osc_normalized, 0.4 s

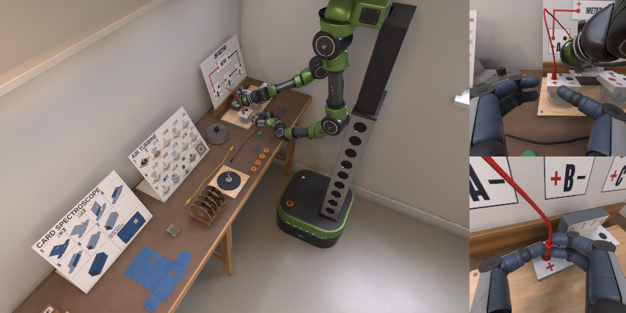R 657 -5 904, 80 -38 -46, -34 -92 17, 4, tips 0 -11 128, 12 11 131, -12 10 131. L 461 117 929, 100 -1 -2, -1 -100 -8, 24, tips 0 21 129, 12 -20 131, -12 -20 130. Base. Camera -161 1421 2138, 34 -59 -73, -87 -48 -2

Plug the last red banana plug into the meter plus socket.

[0.003, -0.002, -0.038, 0.000, 0.000, 0.000, 1.00, 0.000, 0.000, 0.000, 0.000, 0.000, 0.000, 0.000, 0.000, 0.000, 0.000, 0.000, 0.000, 0.000, 0.000, 0.000, 0.61, 0.000, 0.000, 0.000, 0.000, 0.000, 0.000, 0.000, 0.000, 0.000, 0.000, 0.000, 0.000]
